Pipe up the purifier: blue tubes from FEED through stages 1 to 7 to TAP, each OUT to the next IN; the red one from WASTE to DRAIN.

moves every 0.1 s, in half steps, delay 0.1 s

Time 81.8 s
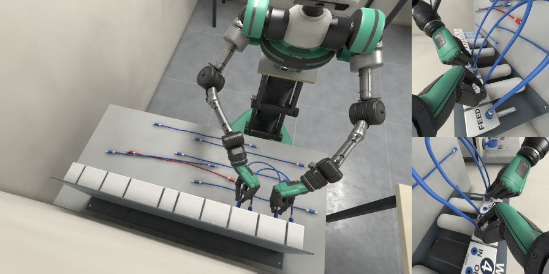C562 R529707293468565431590498457000t514534625i517552625m506545562r490543556l478542551e501686414 L561706283478563426596500471000t516463624i517440626m507455563r490457556l478458551e650682370

R487502483498488501500 L497504480500508500500
R489502482500488500500 L496504478500506500500
R490500484 L496502485500504500500
R492500484498498501500
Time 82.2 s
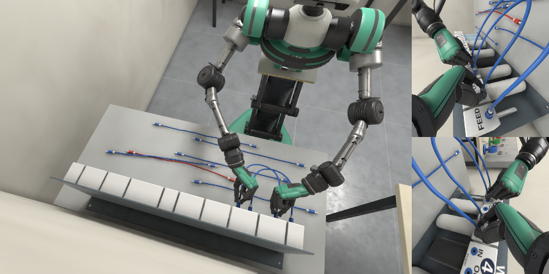C562 R527707292473565428593498464000t514534625i517552625m506545562r490543556l478542551e501684413 L561706281474563427594500467000t517463624i517440626m507455563r490457556l478458551e647681369

hold
hold
R489504482498496501500t504535484i505472484 L497506480498504501500t499471486i505531485
R488506476498494501500t505537483i506470483 L497508474498510501500t499469485i505532484
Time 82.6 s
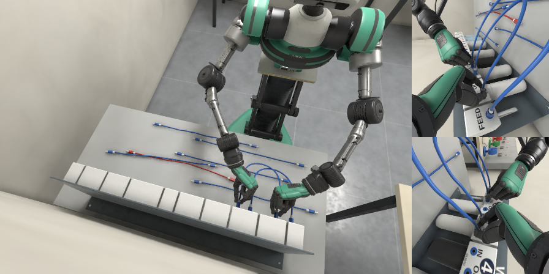C562 R527707292474564428594498465000t515534625i517551625m506545562r490543556l478542551e501685413 L561706281473563427594500466000t517463624i516440626m507455563r490457556l478458551e647681369

R484506471500490500500i506470482 L497508466500514500500i506533483
R483508467500488500500t504537482 L498508459500516500500t501470485
R481508468498488501500 L498508459500512500500
R484508471498490501500 L500510467500510500500
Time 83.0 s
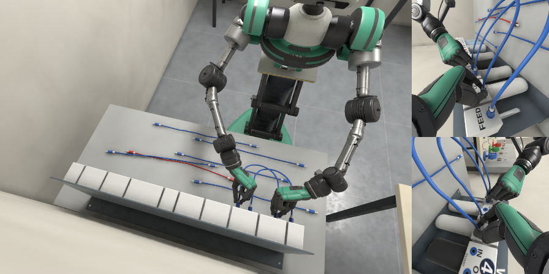C562 R527707291479565427596498471000t516534625i517551625m506545562r490543556l478542551e503683411 L561706279466563430590500457000t521461623i516440626m507455563r490457556l478458551e641677368

R483506474498492501500 L500510469498506501500
R482506472 L498510469498504501500
R484506471498498501500
hold
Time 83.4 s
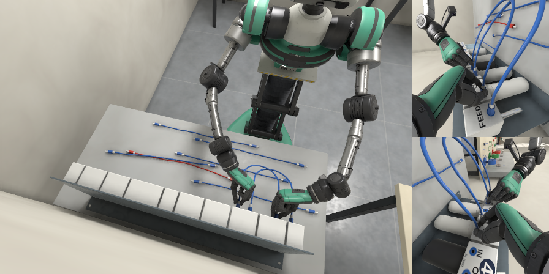C562 R527707291483564425597498476000t517535625i517553625m506545562r490543556l478542551e504683410 L561706278463563432587499452000t523460622i515439626m507455563r490457556l478458551e639675367

hold
R488506478t502535483m500500501 L496508478t497479491i505527488
R492506484t501525489i504479489m500500502r500499502l500499501 L496508485t499493497i502510497
R496506491t499505497i500500498m500499507r500497504l501498505 L496506491t500501500i500499500
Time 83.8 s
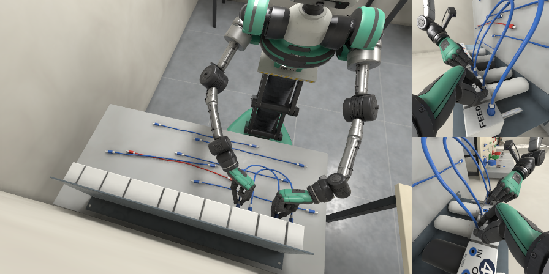C562 R527707291483564425597498477000t517535625i517553625m506545563r490543556l478541551e503683411 L561706278463563432588499452000t523460622i516438626m507455563r490457556l478458551e640676367

R499504496t498491500i498515500m500499507r500497510l501498507e489498505 L495506497i499499500
R501502498500500500500t498488500i498518500l501499506 L494506502t499502500i499499500
R502502501t498488501i498518501m500500502 L495504505t499502500i499498500
R503500505t499493500i499507500m500500502l500500502 L498500507t498505500i500495499m500500502r500501501l500501501
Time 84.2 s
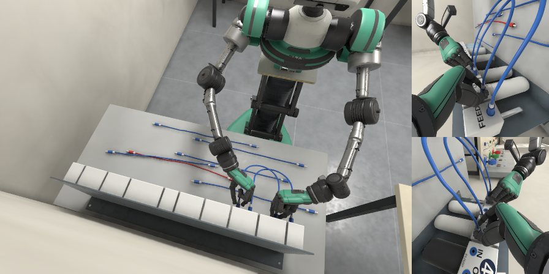C562 R527708290483564425597498476015t515526624i515568625m507544570r490540565l479539558e501683412 L561706278464563431588499453003t523464623i515437626m507455563r490457556l478458551e642678368

Rt500499500i500501500m500500502 Lt495511501i500493499r500501502
Rm500500502 Lt493513501m500501507r500502506l501502505
R501496502t500504500i500498500m500500503 L500496500t494507501i500499500m500501504r500501504l501501504
R501488504t500505500i500497500 L503488503t497501500m500501508l501501506
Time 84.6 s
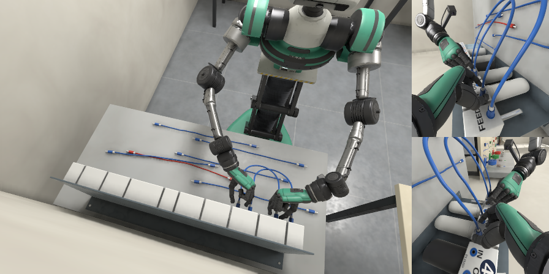C562 R527707291483564425597498476019t515523624i515571625m507544572r490540566l478539559e501683412 L560706279463563431588499453018t517476624i515430625m507456568r490459560l478460554e642678368

R503478510t501515497i502487498m500500499r500501498l500500499 L504476509t499498500r500502503
R502466524496500501500t500501500i500499500m500500501r500501500l500500501 L509466525498494501500r500502503l500501503e548508502
R504460538492502502500t500497501i500501501r500500501 L515464542494486502500i500501500r500501503l500500502
R504468555489502505500i499505501 L523472562491476504500
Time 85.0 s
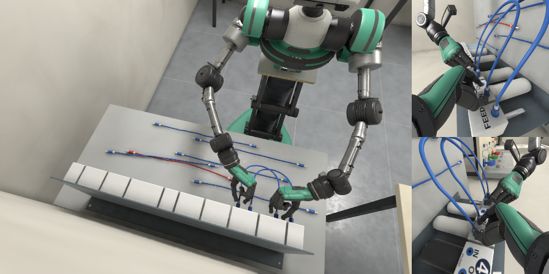C562 R527702295482562424597499476011t515529624i515566625m507544574r490541566l478539560e497683416 L562700283466561429590499457016t516475624i515432625m507457574r490461564l478461559e651680368

R504478561487502506500t500497500 L525480572489470505500r500499502
R502488555489502505500l501500500 L519486565489474505500
R502492539490502503500 L512488546493482504500
R501496518 L506494521497490503500
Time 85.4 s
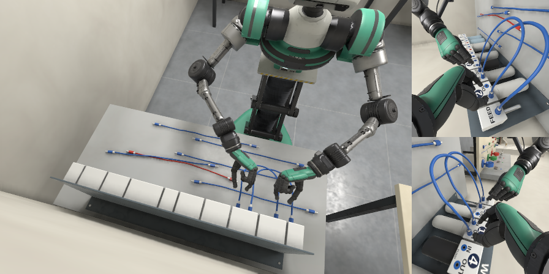C562 R528698305479556420597500475014t515526624i515568625m507544575r490540567l479539560e489686426 L566697294477555420596499472015t516475624i515432625m507457574r490460565l478461560e666685373

hold
hold
L500500500
hold
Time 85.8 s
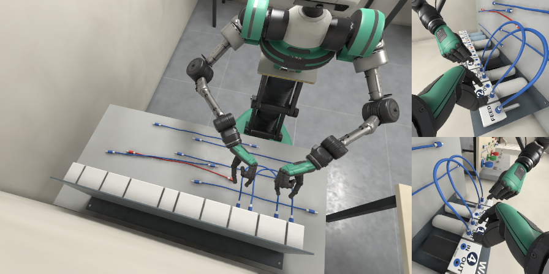C562 R528698306479554419597500474015t515526624i515568625m507544575r490540567l479539560e489686427 L567697296479554419597500475015t516475624i515432625m507457574r490460566l478461560e667686374

hold
hold
R503500512 L507500511502498499500
R505500526502504499500 L518502522504496499500
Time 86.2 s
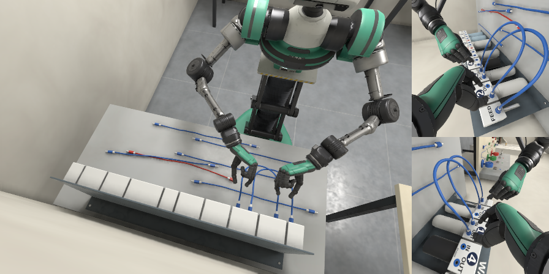C562 R528698307479554419597500474015t515526624i515568625m507544575r490540567l479539560e489686427 L567697296479554419597500475015t516475624i515432625m507457574r490460566l478461560e667686374

R506502548506508498500 L534502541506494498500
R509500566508510498500 L544502557508492500500
R512502584512512497500 L559504573510488499500
R513502596513514494500 L568504584512486499500
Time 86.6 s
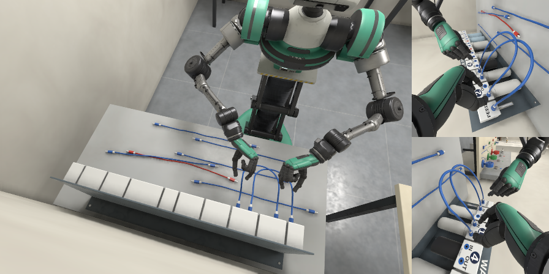C562 R530698320474559423595500468015t515526624i515568625m507544575r490540567l479539560e484687435 L576698307484559421598501481015t516475624i515432625m507457574r490460566l478461560e677688379

R514504602513514494500 L571506589514486496500
R514504602514514496500 L569506587514486496500
R514502592512514497500 L562506577514486496500
R512502576510512497500 L555506566512488497500
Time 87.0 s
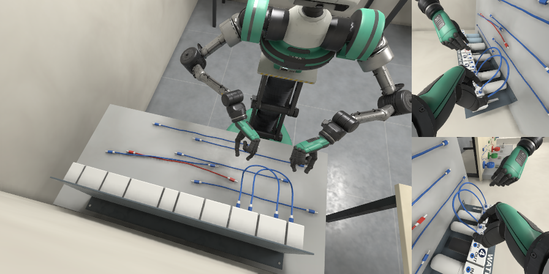C562 R532699338470565430592500460015t515526624i515568625m507544575r490540567l479539560e479686448 L588699323491565425599500489015t516475624i515432625m507457574r490460566l478461560e692686388

R508504554508508498500 L539504548508492498500
R505502536506506498500 L527502530506494498500
R501502518 L514502513
hold
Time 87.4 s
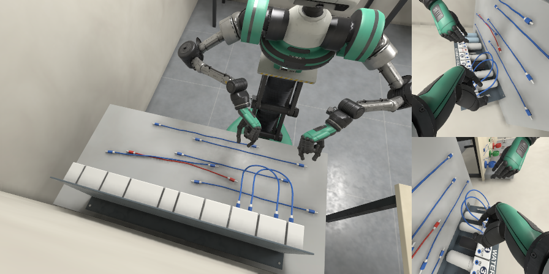C562 R534700348467568435589501455015t515526624i515568625m507544575r490540567l479539560e477684452 L596700332496569428600500494015t516475624i515432625m507457574r490460566l478461560e698684392

R500500500 L500500500
hold
hold
B500498500
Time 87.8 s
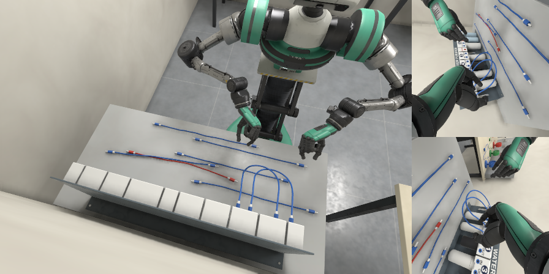C562 R534700349467569435589501455015t515526624i515568625m507544575r490540567l479539560e477684452 L596700332496569428600500495015t516475624i515432625m507457574r490460566l478461560e698684392

B501493500
B503484500
B505475500
B507467500
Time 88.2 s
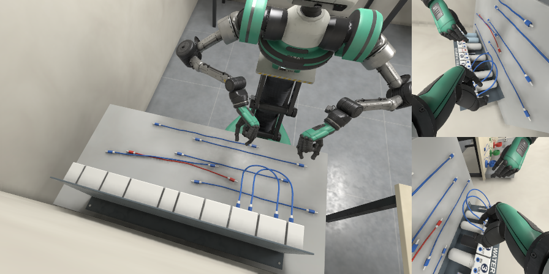C562 R529700349466569435589501455015t515526624i515568625m507544575r490540567l479539560e472684453 L592700333496569428600500495015t516475624i515432625m507457574r490460566l478461560e692684393

B509459500
B510452500
B511445500
B512440499
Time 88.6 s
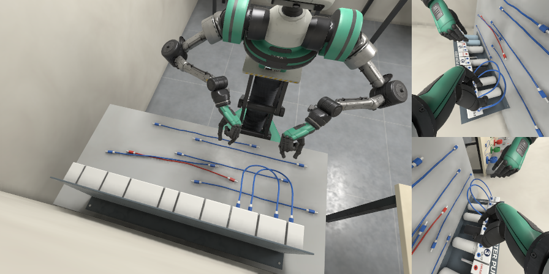C562 R510700350466569435589501455015t515526624i515568625m507544575r490540567l479539560e453684454 L572700334496569428600500495015t516475624i515432625m507457574r490460566l478461560e673684394

B513435499
B514432499
B515429500
B515427500
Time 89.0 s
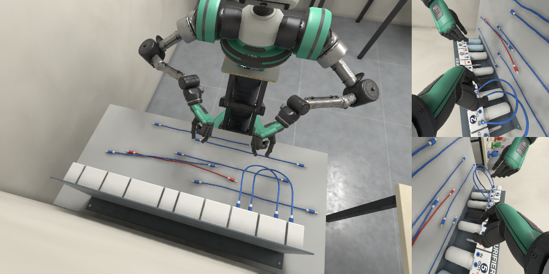C562 R481700352466569435589501455015t515526624i515568625m507544575r490540567l479539560e425684456 L543700335496569428600500494015t516475624i515432625m507457574r490460566l478461560e645684395

B515427500
B515427500
B515429500
B514431500
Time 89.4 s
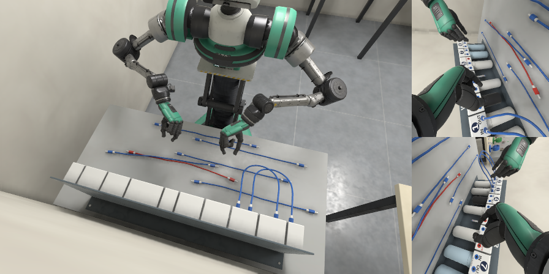C562 R450700354467569435589501455015t515526624i515568625m507544575r490540567l479539560e394684457 L513700337496569428600500494015t516475624i515432625m507457574r490460566l478461560e615684397

B513435499
B512440499
B511446500
B510452500
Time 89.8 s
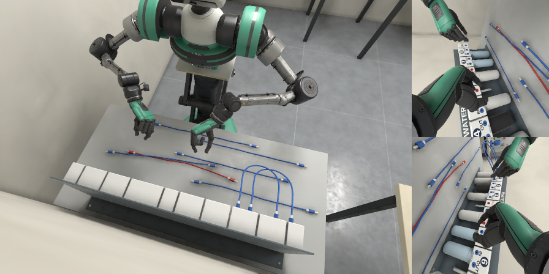C562 R424700355467569436589501454015t515526624i515568625m507544575r490540567l479539560e369684459 L487700339496569428600499494015t516475624i515432625m507457574r490460566l478461560e589684398

B509459500
B507466499
B505475500
B503483500
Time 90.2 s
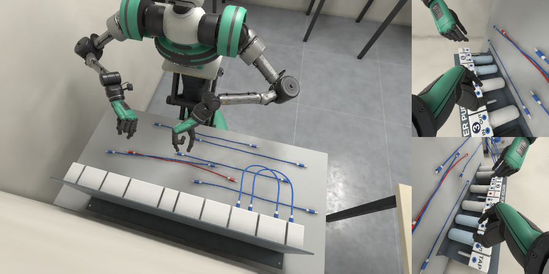C562 R408700356467569436589500454015t515526624i515568625m507544575r490540567l479539560e354684460 L471700340496569428600499494015t516475624i515432625m507457574r490460566l478461560e574684399

R506498500500500500500 B502492500
hold
hold
R502498499
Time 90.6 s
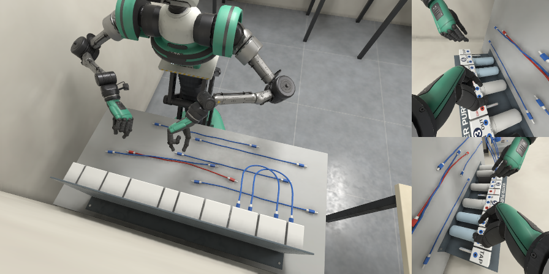C562 R408700356467569436589501454015t515526624i515568625m507544575r490540567l479539560e352684460 L470700340496569428600500494015t516475624i515432625m507457574r490460566l478461560e572684399

hold
hold
hold
hold
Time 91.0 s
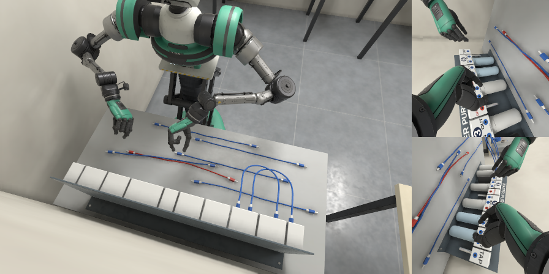C562 R408700356467569436589500454015t515526624i515568625m507544575r490540567l479539560e352684460 L470700340496569428600500494015t516475624i515432625m507457574r490460566l478461560e572684399

hold
R496502501500504500500 L504502499500496500500
R490506501500508500500 L505506497500494500500
R484514500498512501500 L511512493498488501500
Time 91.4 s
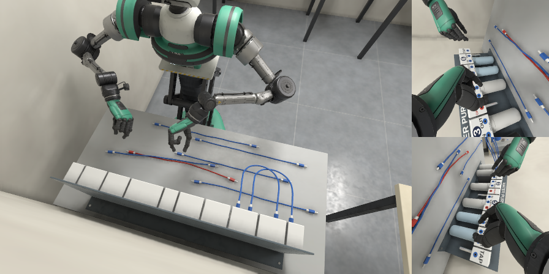C562 R407700356465569436588500452015t515526624i515568625m507544575r490540567l479539560e352685461 L471700339498569428600500496015t516475624i515432625m507457574r490460566l478461560e572684399

R477518500499516502500 L516518490498482499500
R469524500499524502500 L522526488498476499500
R461528500499530502500 L526530483498472499500
R454536498499534502500 L532536479498468499500
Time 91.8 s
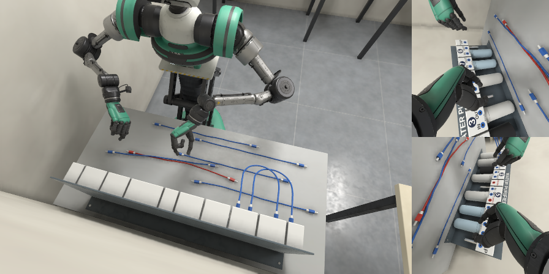C562 R401705356455568442579501439015t515526624i515568625m507544575r490540567l479539560e353687463 L475705337509568427599499512015t516475624i515432625m507457574r490460566l478461560e572687401

R450538499499538504500 L533538477495464497500
R449542497499540504500 L533542477495462497500
R451542495497540505500 L531544475497462497500
R454544492497538505500 L526544474497462497500
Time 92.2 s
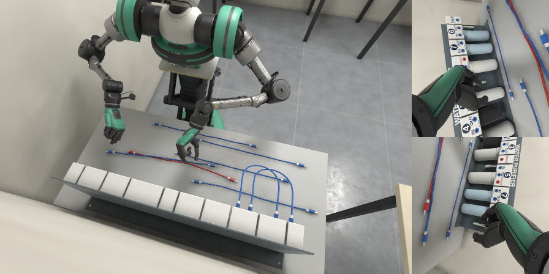C562 R390713356439566456560502420015t515526624i515568625m507544575r490540567l479539560e356693464 L483714332529566431593498537015t516475624i515432625m507457574r490460566l478461560e569693404

R460546490499538504500 L522544473497462497500
R465548487499540504500 L518548474497462497500
R469550485499540504500 L516550473497462497500
R471550483499540504500 L511550470497462495500
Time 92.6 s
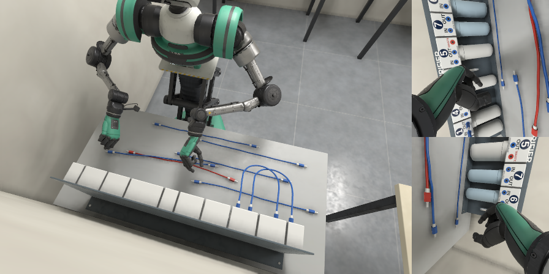C562 R381723355427563474536503407015t515526624i515568625m507544575r490540567l479539560e363701460 L488723326548564440580498560015t516475624i515432625m507457574r490460566l478461560e560701404

R474550480501538504500 L508550469497462495500
R474550474501538504500 L504550468497462497500
R473548470499538504500 L505548464497464497500
R473544460499536504500 L500542454497466497500
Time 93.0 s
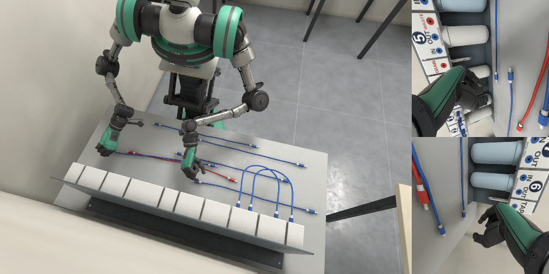C562 R375733351421561495509503400015t515526624i515568625m507544575r490540567l479539560e373707452 L490733320564562454561497579015t516475624i515432625m507457574r490460566l478461560e548707402

R472538451501532504500 L496536445499470496500
R475532445501526504500 L492530440499474496500
R477524444501522504500 L492524438499478496500
R479516446499518502500 L491514442498484499500
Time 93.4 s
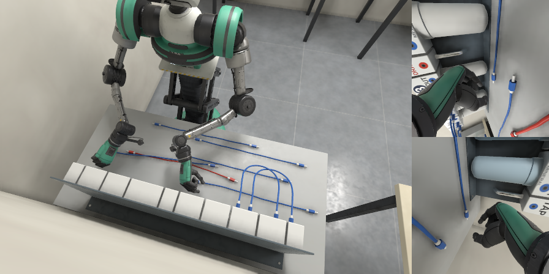C562 R370740341420559512488504401015t515526624i515568625m507544575r490540567l479539560e383708439 L490740309573559467544496590015t516475624i515432625m507457574r490460566l478461560e533708397

R482510449498514501500 L490506449498488501500
R487504460500508500500 L493504458498492501500
R493502473500504500500 L494502471500496500500
R496500486 L496500486500498500500
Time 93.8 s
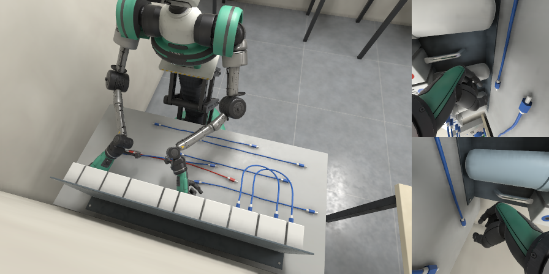C562 R367742333421559518481504402015t515526624i515568625m507544575r490540567l479539560e389705429 L488742300576559472537496593015t516475624i515432625m507457574r490460566l478461560e524704392

L499498496
hold
hold
hold
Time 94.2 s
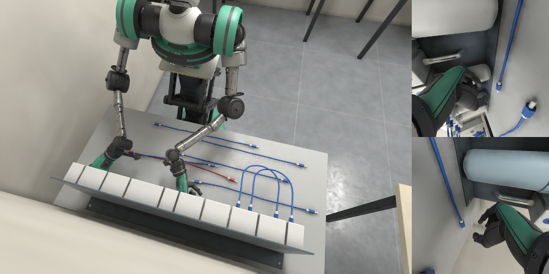C562 R367742332421559518481504402015t515526624i515568625m507544575r490540567l479539560e389704429 L488741300576559472537496593015t516475624i515432625m507457574r490460566l478461560e523704392

R498510501t500499500i500501500 L500510500500498500500t500501500i500499500
R498522501 L498520501500494500500
R498536501 L496534501500490500500
R498544501 L498542499500488500500
R498546501500502500500 L498544499500488500500
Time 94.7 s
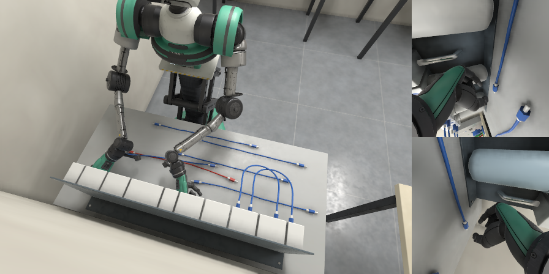C562 R366747332421559518481504402016t515525624i515569625m507544575r490540567l479539560e391705429 L488746300577559476532496595017t515475624i515431625m507457574r490460566l478461560e518704392

R499538502 L498538501500490500500
R500526500 L498526501
R501520502 L500518500
R500512500 L502512499
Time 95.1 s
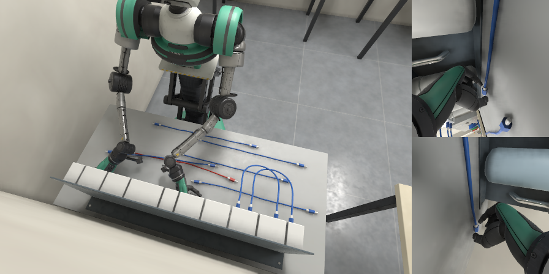C562 R366755332421559519480504402016t515525624i515569625m507544575r490540567l479539560e393705428 L487754300578559480527496596017t515475624i515431625m507457574r490460566l478461560e514703392

R500508500 L501510502
hold
hold
R500506500
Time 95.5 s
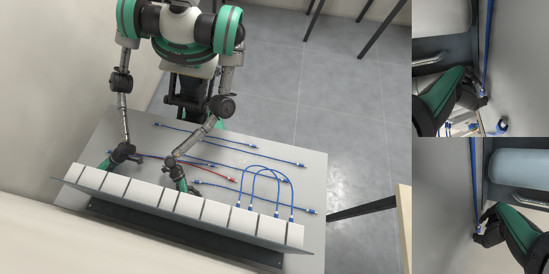C562 R366755332421559518480503402016t515525624i515568625m507544575r490540567l479539560e393705428 L487754300578559480527497596017t515475624i514431625m507457574r490460566l478461560e513703392

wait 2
Rt500504500i500496500 Lt500496500i501505500
hold
Rt500504500 Li501506500
Rt500504500i501495500 Lt500497501i501507500
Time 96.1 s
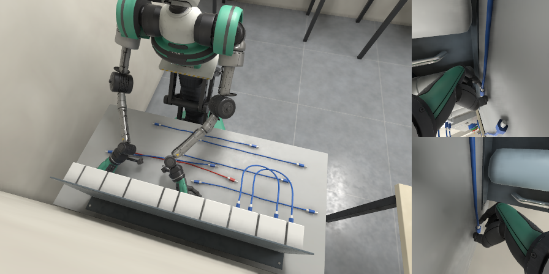C562 R366755332421559518480503402012t515528624i515567625m507544575r490540567l479539560e393705428 L487754300578559480527497596013t515472624i514432626m507457574r490460566l478461560e513703392

Ri501494500 Lt500497500
Rt500503500 Lt499496500i501509499
Rt500503500i501492499 Lt499495500i501510499
Rt500503500i501491499
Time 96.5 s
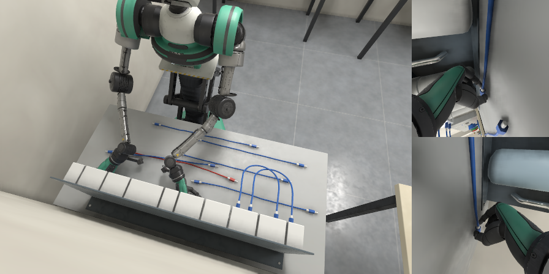C562 R366755332421559518480503402008t515532624i515566626m507544575r490540567l479539560e393705428 L487754300578559479527497596008t515469624i515435626m507457574r490460566l478461560e513703392

Rt500503500 Lt500496500i501510499
R499508504502500499500t500503500i501491499 Lt500495500i501511499
Rt500499500i501493499 Lt500497499i501508498
Rt501504499i502490497m500500499r500500499l500500499 Lt501492497i502513495m500500499r500500499l501500499
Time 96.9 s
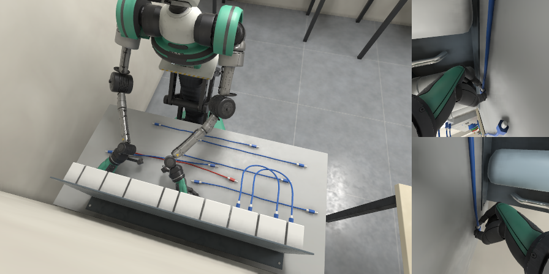C562 R366755332421558517480502402004t515535624i515563627m507544575r490540567l479539560e393705428 L487754300578559479527497596003t515466625i515438628m507457574r490460566l478461560e513703392

Rt501509497i503485495m500500497r500500497l500500497 Lt502487495i503517493m500500497r500500497l501500497
Rt501514495i503482493 Lt502485495i503519493
Ri503483494m500500497r500500497l501500497 Li503518494m500500497r500500497l501500497
Rm500500497r500500497l501501497 Lm500500497r500500497l501500498
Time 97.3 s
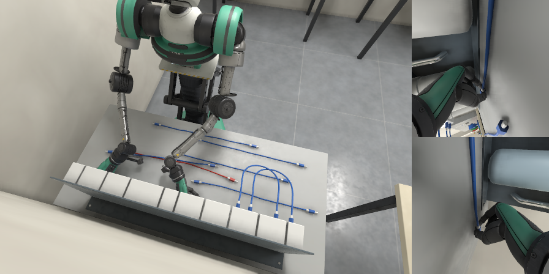C562 R366755332421558517480502402002t515535624i515561626m507544572r490540564l479539557e393705428 L487754300578559479527497596002t515465624i515440626m507456571r490460563l479461557e513703392

Rm500500497r500500497 Lm500500497l500500498
Rm500500497r500500497l500500498 Lm500500497r500500497l500500498
Rm500500497r500500497l500500498
R499502504t502520493i504477491m500500497l500500498 L502502501t502479492i504524490m500500497r500499498l500499498
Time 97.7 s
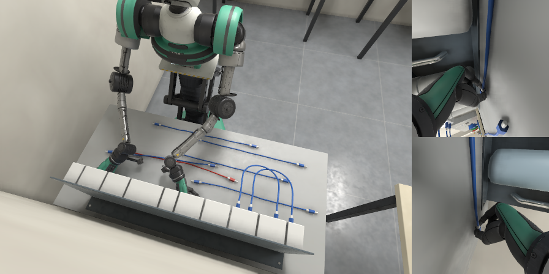C562 R366755332421558517480502402002t515536624i515561626m507544567r490540559l479540554e393705428 L487754300578559479527497596002t515465624i516440626m507456567r490460559l479460554e513703392

R499494504t503525489i506471487m500500497r500501498l500501498 L502494501t503473488i506530486m500500497r500499498l500499498
R500480508t503526489m500500497r500501498e483498507 L503484510502502501500m500500497
R502468514t502523490i505476489m500500497l500501499 L505476519502504499500t504473488i501530485m500499498r500499499l500499498
R507458527500496500500t500516494i503484494r500501498l500501499 L508460529500506500500t504480492i502523491m500499498r500499499e550512507
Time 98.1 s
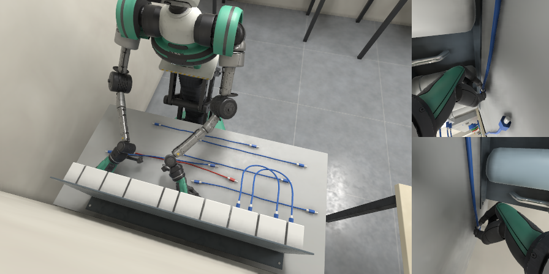C562 R366752334421558518480503402001t517535624i516559625m507544564r490541557l479541552e390706430 L488751301578559479529497596001t515464624i516441626m507456564r490459557l478459552e517705393

R513454542499492498500t499512496i502488496m500501498l500501499 L511456542501508502500t503487496i503515495
R518448551499486498500t499514495i503486495r499501499 L512450553501512502500t502484494i499518493r499499499
R523446556499482498500t499517494i503483494r499502499 L514448560502516501500t505481493i494521491
R528448557499476498500t500520492i503481492 L512450561502522501500t506478491i500523490r500498499
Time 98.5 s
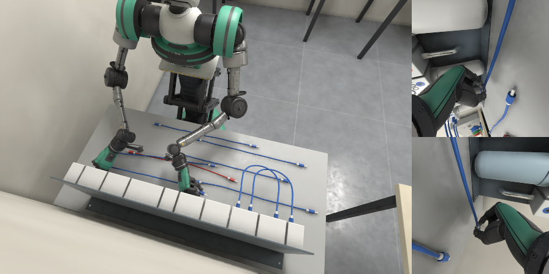C562 R370742343420560510490503401002t517535624i516559626m507545562r490542556l478542551e382708441 L490741311575560472537497593002t515465624i517442626m507455563r490458556l478459551e531708397

R531450554501472498500t500522491i503478491 L510452560501526502500t505475489i504524489
R533452547501468498500t501525489i505475489 L508452554501530502500t503472488i505526488
R535450536501466496500t501527488i505473488 L506450544503534503500t501471487i506528487
R536450528501462496500 L504450536503538503500
